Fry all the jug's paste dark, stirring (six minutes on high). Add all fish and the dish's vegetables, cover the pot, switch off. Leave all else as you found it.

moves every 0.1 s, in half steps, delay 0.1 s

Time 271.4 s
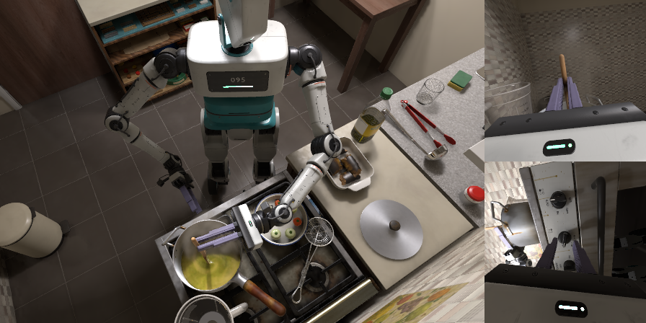C562 R451797353550500413525596515040e378735426 L465713297409484462461500592011e570724385

L556500510
L542498545500502500500
L508500561500512500500
L473500560500518500500
L445500540500518500500
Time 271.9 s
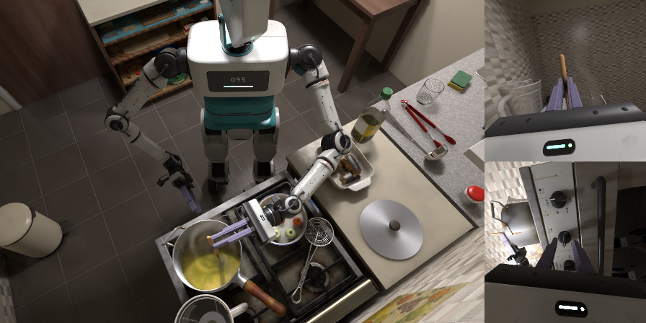C562 R451797353550500413525596515040e378735426 L475713302411484456456500590011e582727390

L431500515500514500500e455490478
L432500486e438484473
L445500460
L466500441500496500500
L487500430500490500500
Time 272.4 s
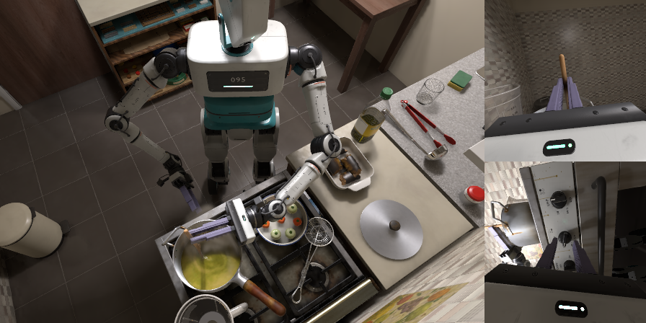C562 R451797353550500413525596515040e378735426 L459713303407484466465500594011e569724385

L513498430500488500500
L536500437500486500500
L556500453500486500500
L566500471500488500500
L571500494500492500500
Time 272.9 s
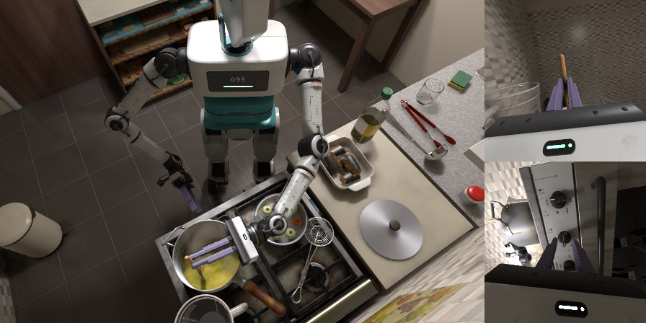C562 R451797353550500413526596515040e378735426 L464713286411484456456500590011e560720382

L569502517500494500500
L558500539
L545500555
L525500566500506500500
L504500571500510500500
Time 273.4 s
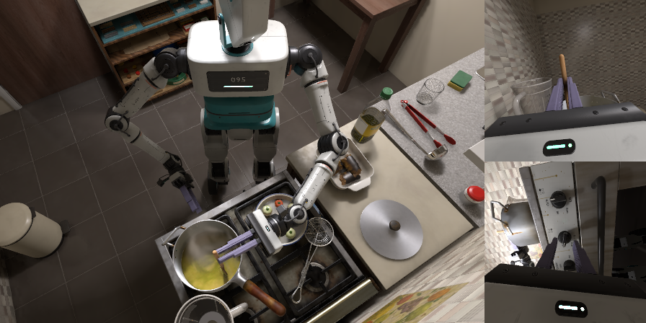C562 R451797353550500413525596515040e378735426 L481713292414484452451500587011e580725388

L479498567500512500500
L461500560499512502500
L443498544499512502500e486500492
L434500525500512500500
L432500498501510498500
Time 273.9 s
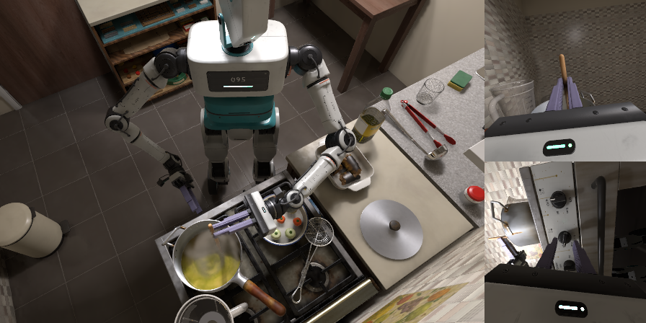C562 R451797353550500413525596515040e378735426 L476713308410484459459500591011e585727392

L434500476500508500500
L450498454500502500500
L471500439500496500500
L502500432500490500500
L527500438500486500500
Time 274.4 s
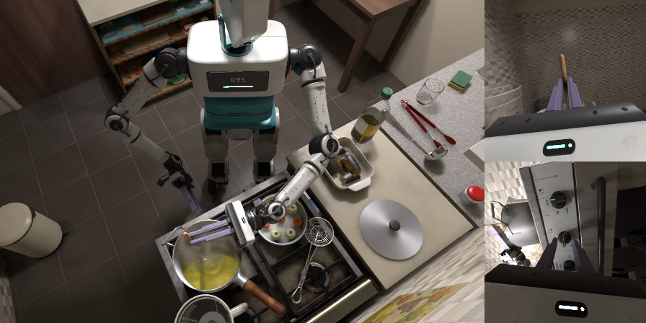C562 R451797353550500413525596515040e378735426 L460713301408484465465500594011e568724384

L551500458500482500500
L562500484500482500500
L556500521
L534498548500502500500
L495500554500514500500
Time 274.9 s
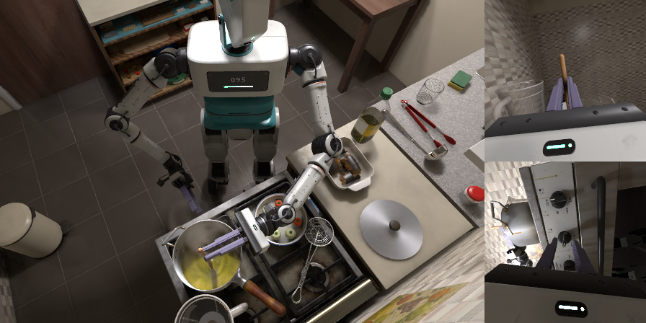C562 R451797353550500413525596515040e378735426 L471713292413484453453500588011e574725386

L461502543500524500500
L447500504
L456500465500502500500
L491498447500488500500
L524500445500480500500
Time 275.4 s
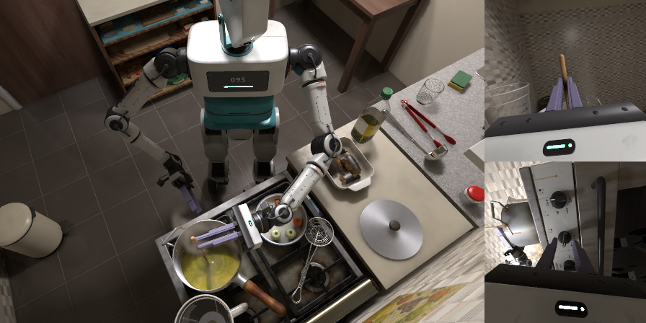C562 R451797353550500413525596515040e378735426 L464713298408484463463500593011e569724384

L528500464500486500500
hold
L501498498500498500500
hold
hold
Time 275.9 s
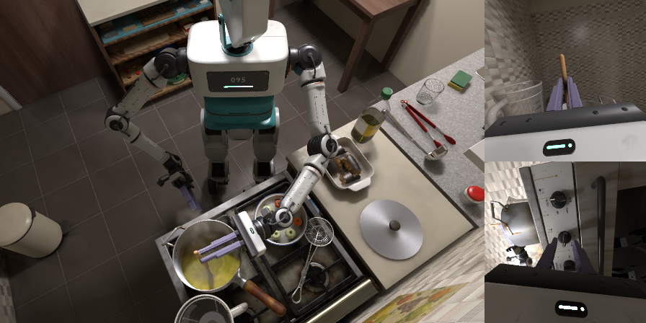C562 R451797353550500413526596515040e378735426 L468713290412484455454500589011e568724384

hold
hold
hold
L530500506500496500500
L558500517500494500500
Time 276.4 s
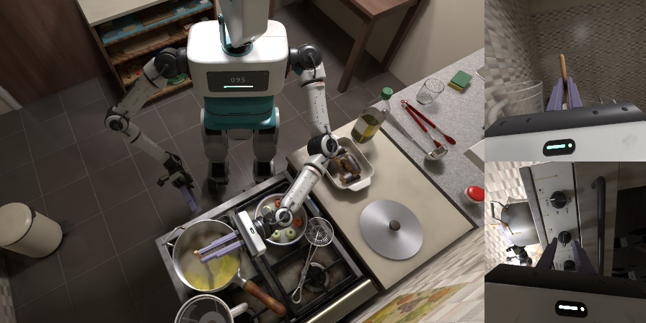C562 R451797353550500413525596515040e378735426 L468713290412484455454500589011e568724384

L558500538500500500500e574508526
L535498557500506500500e567504527
L503500568500510500500e545508522
L477500568500514500500e523508513
L455500553500516500500e496504500
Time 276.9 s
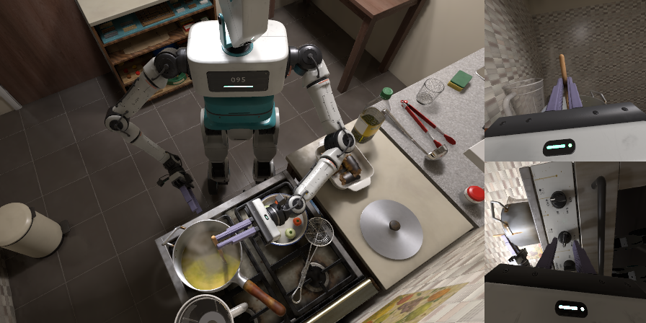C562 R451797353550500413525596515040e378735426 L479713300412485454454500589011e585726391

L438500535499514502500e470500488
L429500510499510502500e451496478
L430500487500506500500e438492473
L441500465e430486471
L455500447e425482476
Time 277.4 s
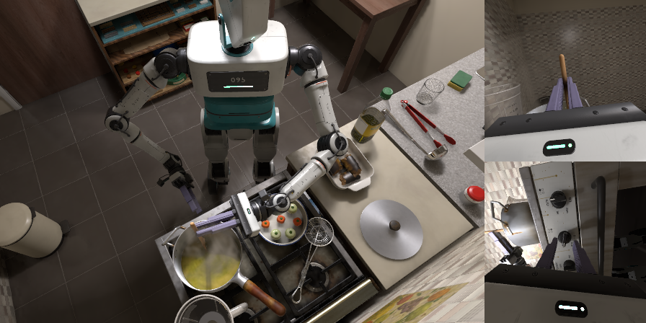C562 R451797353550500413525596515040e378735426 L462713308408484465465500594011e576726387

L475500434500496500500
L494500429501490498500
L519500432500488500500
L538500438500488500500
L556500453500488500500
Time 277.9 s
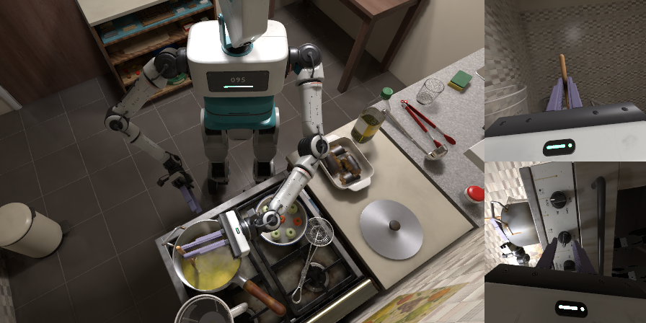C562 R451797353550500413525596515040e378735426 L457713292409484461461500592011e558720382

L566500471500488500500
L571500494500488500500
L569500517500492500500
L557500540
L542500556
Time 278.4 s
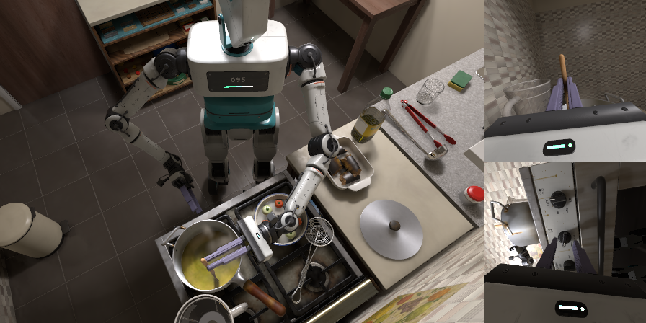C562 R451797353550500413525596515040e378735426 L475713286414485452451500587011e570723384

L521500567500506500500
L497498570499510502500
L470498563499514502500
L448500548500516500500
L435500523500516500500e466486478
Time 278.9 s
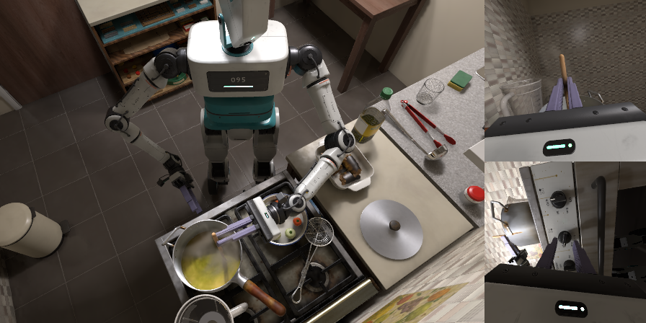C562 R451797353550500413525596515040e378735426 L478713303411484457456500590011e584727391

L432500498500512500500e446484469
L446500467
L468500446
L503498439500488500500
L534500449500478500500
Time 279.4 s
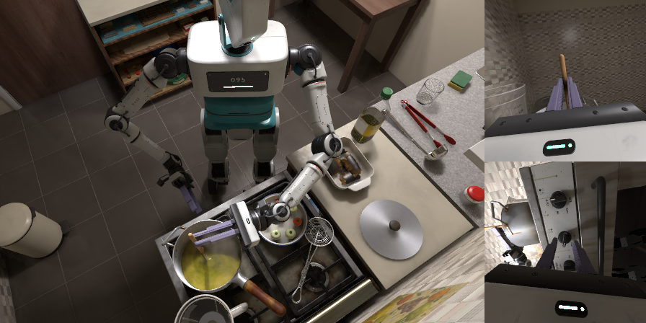C562 R451797353550500413525596515040e378735426 L464713302408484465465500594011e570723384

L554502485500480500500
L552500521500490500500
L521498545500508500500
L481498553500520500500
L450500527500520500500
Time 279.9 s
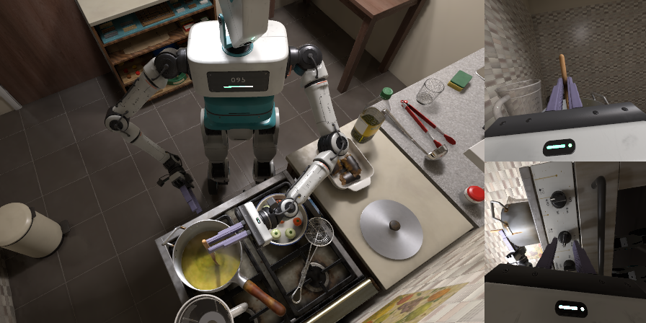C562 R451797353550500413525596515040e378735426 L473713299411484456456500590011e578726388

L440500493500512500500
L456500459500500500500
L482500439500490500500
L517500436500484500500
L545500447500482500500
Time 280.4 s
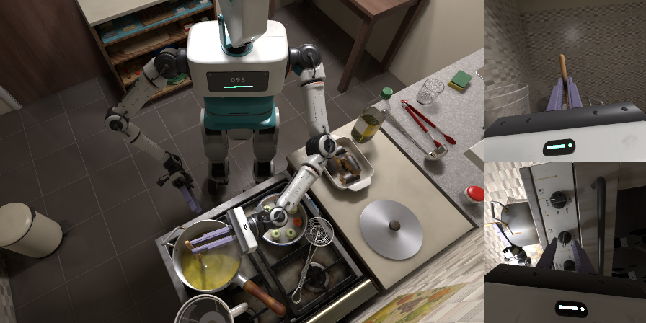C562 R451797353550500413525596515040e378735426 L462713297408484463463500593011e565722383

L563500472500486500500
L570500498500490500500
L566500524
L552500547
L531500562500506500500e568508530
